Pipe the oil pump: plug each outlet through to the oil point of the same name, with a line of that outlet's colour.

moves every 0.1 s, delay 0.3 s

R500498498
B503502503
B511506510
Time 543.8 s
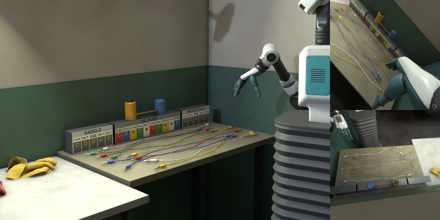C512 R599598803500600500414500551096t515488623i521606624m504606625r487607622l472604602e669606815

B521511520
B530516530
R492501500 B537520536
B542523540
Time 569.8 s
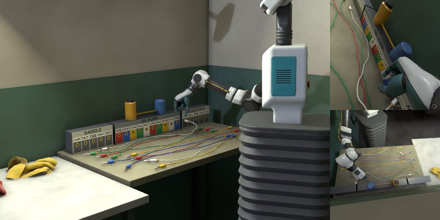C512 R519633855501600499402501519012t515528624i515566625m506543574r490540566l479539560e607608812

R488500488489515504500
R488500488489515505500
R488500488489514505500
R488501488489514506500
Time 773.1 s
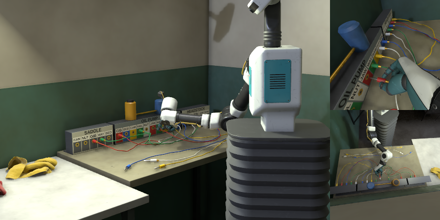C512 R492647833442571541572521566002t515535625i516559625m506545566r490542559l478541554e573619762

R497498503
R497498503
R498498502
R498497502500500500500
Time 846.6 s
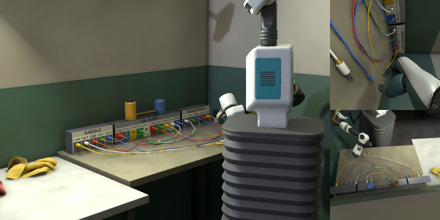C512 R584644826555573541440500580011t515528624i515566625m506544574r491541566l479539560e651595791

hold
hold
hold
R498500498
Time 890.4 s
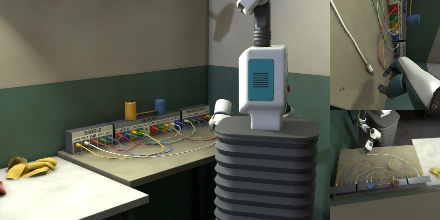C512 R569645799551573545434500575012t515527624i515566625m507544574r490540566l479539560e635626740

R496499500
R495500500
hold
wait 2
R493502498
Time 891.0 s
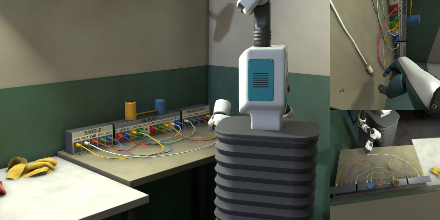C512 R568645799551573545434500575012t515527624i515566625m507544574r490540566l479539560e633627740

R487506497
R483514497500499500500
R482521497
R487522497500499500500
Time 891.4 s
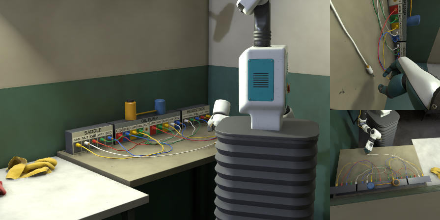C512 R566646799551573545434500575012t515527624i515566625m507544574r490540566l479539560e630629737

R493518498
R497512499
R499508499t500505500i500495500
hold
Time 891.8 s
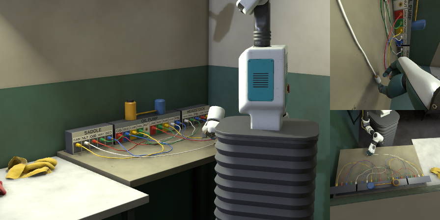C512 R560655798551573546433500574012t515527624i515566625m507544574r490540566l479539560e625631731

R500503499t501505500i501495500
Rt501505500i501492500
R501502499t501505500
R501501499t501505500i501491499
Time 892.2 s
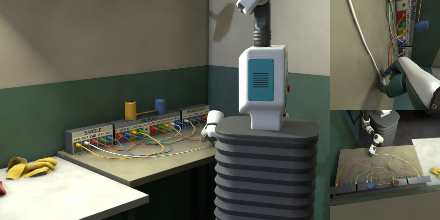C512 R560657798550573546433499574008t514531625i515565626m507544574r490540566l479539560e625631731

Rt501505500i502489499
R501501499t500502499i501492498
R501500499t501506498i502489497m500500499r500500499l500500499
R501500499t502511496i503486495m500500497r500500497l500500497
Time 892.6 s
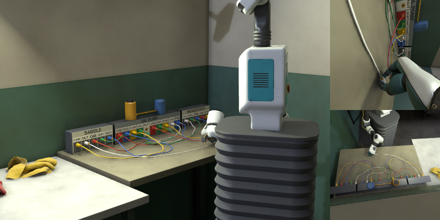C512 R559657798550573547433499574002t515535625i515561627m507544574r490540566l479539560e625631731

Rt502516495i502488495l501500497
Rt503516495m500500497r500500497
Rt502515495m500500497r500500497l501501497
Rt502513496m500500497
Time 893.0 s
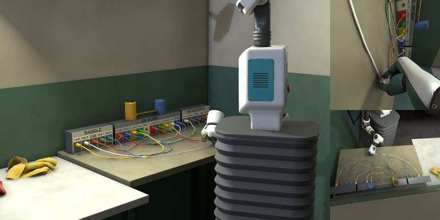C512 R560657799550573546433499574002t514533625i516556627m507544572r490540564l479539558e625631731

hold
R500499499i502486495m500500497r500500497l500500498
R500496499499499500500
R498490499500498500500t501510497i502488496m500500497l500500498
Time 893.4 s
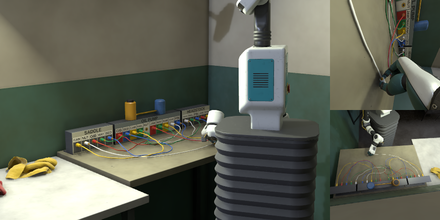C512 R560657798550573546433499574001t515535624i516559626m507544568r490540561l479540555e625631731

R495483500500494500500t501507498i501492498m500500497r500501498l500501498
R490479500500490500500t501506498i501493498m500501499r500502499l500501499
R484478502500486500500t501507498l500501500
R478478504501484500500m500500502r499501501l500500501
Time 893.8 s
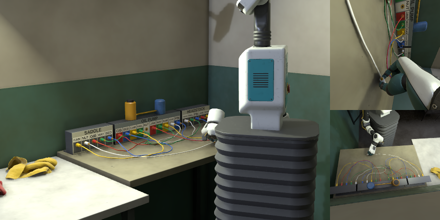C512 R559654798548573548430500571001t515535624i516559626m507544565r490540558l479540552e626631732

R474480505500482500500
R472484505500482500500
R471487505500482500500
R470489506500481500500l501500501
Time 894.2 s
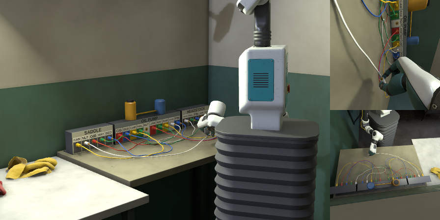C512 R552646800538573556417500556002t515534624i516559626m507544566r490541558l478541553e625630735

R469490507500481500500t501509498i501492498
R469492507500482500500t501510497i502490497m500500499l501500500
R468494507500482501500t501511497i502489497m500500498r500501498l500501499
R468495508500482501500t501512497i502487496l500501498
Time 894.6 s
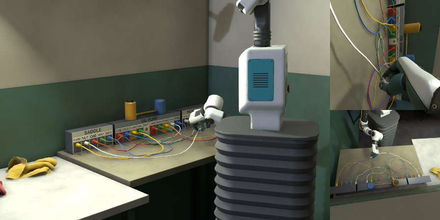C512 R537641804520573565404500528002t515534624i516559626m507544566r490541559l479541553e622629747

R468496509500482500500t501513496i502486495m500501498r500501498
R467497509500481500500r500501498
R467498509500481501500m500501498l500500499
R467499510500482501500
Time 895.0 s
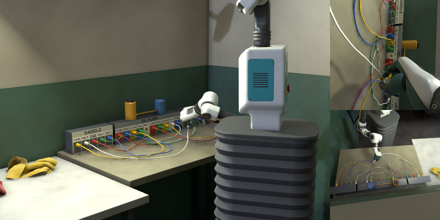C512 R523639808502573568400500502001t515535625i516559627m507544564r490542557l478542552e619626759

R467500511500482500500
R467502511500481500500
R467503512500481501500
R468505513500482501500
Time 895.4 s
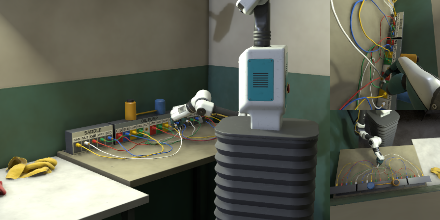C512 R508639813483573566403500475002t515535625i516559626m507545563r490543556l478542551e612623769

R469507514500482500500
R470508515500482500500
R475508514500484500500
R482508511500488500500
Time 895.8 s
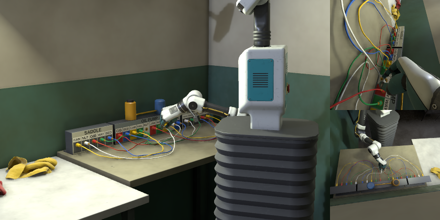C512 R493642818466573559414500450002t515535625i516559626m507545563r490543556l478542551e602620775

R488507508500491500500
R493505505500494501500t501511496i502488496
R497501502t501507498i501492498
Rt501506498i501493498m500499502r500500501l501500501
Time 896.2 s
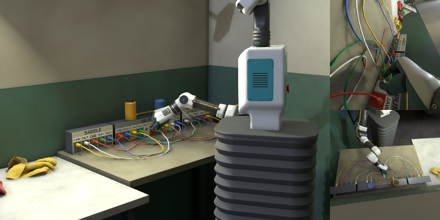C512 R485646824456573552424500435002t515535625i516559626m507545563r490543556l478542551e593617778

Rt501507498m500499503r500499502l501499502
hold
Rm500500502r500499502l500499502
hold
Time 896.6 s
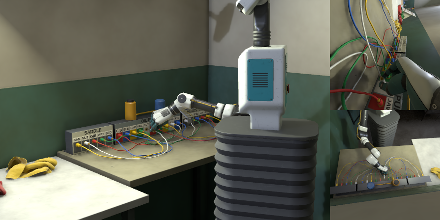C512 R483647825454573550426500432002t515535624i515559627m507545563r490543556l478542551e591616779

R501499498
R502498498
hold
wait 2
R500498500499499499500
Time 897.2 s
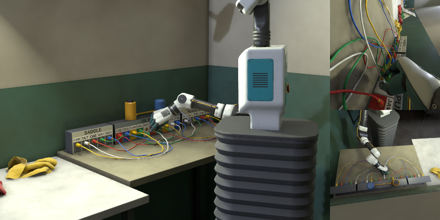C512 R484647824454573550426500433002t515535624i515559626m507545566r490542559l478540554e591616779

R499498501498499498500
R498497502
R497498502
R497498502
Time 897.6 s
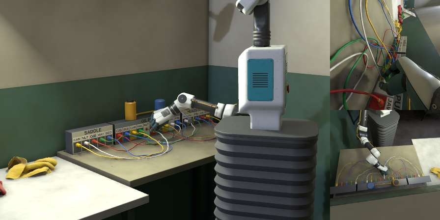C512 R484647825454574550427500432002t515535624i515559626m507545566r490542559l478540554e591616779

R498498502
R498497502
R497498502
R498498501
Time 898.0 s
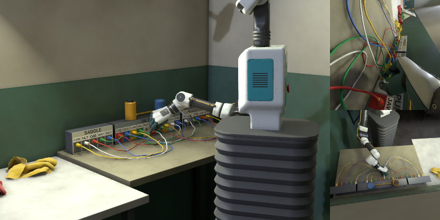C512 R483647826455575548427500432002t515535624i515559626m507545566r490542559l478540554e588616780

hold
hold
hold
R501498499
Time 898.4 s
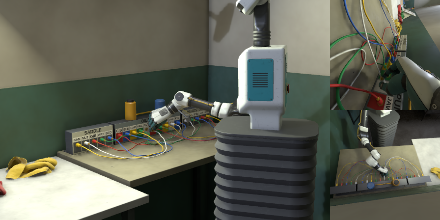C512 R481647827455575548427500432002t515535624i515559626m507545566r490542559l478540554e586615780

Rt500513496i502488496m499499501r500500501
Rt501520493i503481493r500501500l501500500
Rt502523491i504477491m500500499r500501498l501501499
R500498500m500501498l501501498
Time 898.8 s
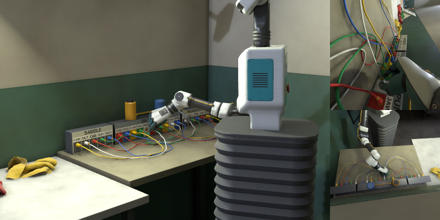C512 R481647827455575548427500432002t515535624i515559626m507545566r490542559l478540554e586615780

R499497502m500500497r500501497l500501498
R497497504500499500500i501476490m500501498
R495497505t503525489i501472487
R494498505t503524490m500501498l500500499
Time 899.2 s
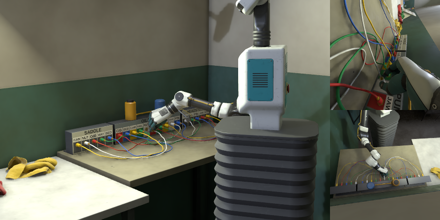C512 R481647828455575549427500432000t515537624i520559627m506545565r490543558l479541552e586615780

R494497507t503523491i504474489m500500499
R495497508t504528487i506470486
R496497508t504532484i507466483
R495496508501499500500t504535481i507462479
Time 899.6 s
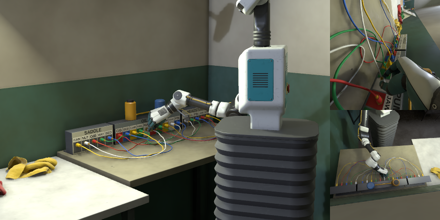C512 R479647830454575548427500431001t515536624i516559626m506545563r490543556l478542551e582614780

R495496508t505538478i509459475
R495496507t505541475i510455471
R496496506
R496496506t505540476
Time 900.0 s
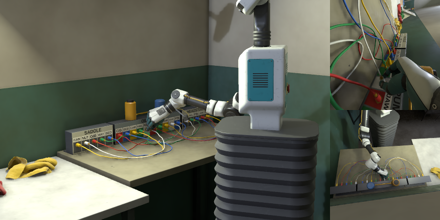C512 R478647831454575547428500430000t516537624i516559627m506545563r490543556l478542551e580613781

Ri510454470
R496496506
hold
hold
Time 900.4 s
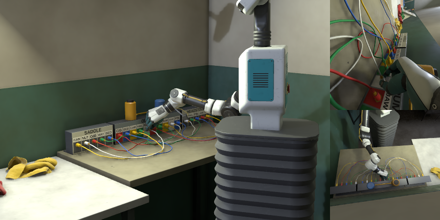C512 R477647833454576546429500430000t517539623i516560627m506545563r490543556l478542551e578612781

R498497500501502501500
R500498496501503501500
R500498495
R501497495t504530484i507462481
Rt502511496i502486496
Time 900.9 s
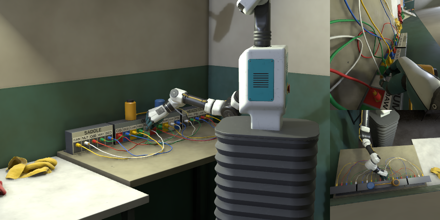C512 R477647833454575547428500431000t516539623i516561626m506545563r490543556l478542551e579612781

R500497497t501499500i500501500
R500497498t501498500i500504500
Rt501497499i500506499
Rt500492500i499507499m500499505r500498503l500499503
